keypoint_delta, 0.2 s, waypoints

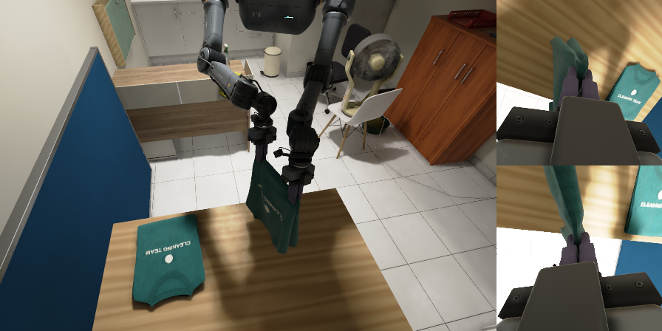R 54 659 627, -2 95 -32, -86 -18 -48, 7. L 159 659 447, -1 95 -32, -86 -17 -47, 9. Base. Camera 1838, 1 75 67, 100 -1 0

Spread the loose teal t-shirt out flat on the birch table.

R478498498495498494504498496 L490498505503498496494498494 B500500500
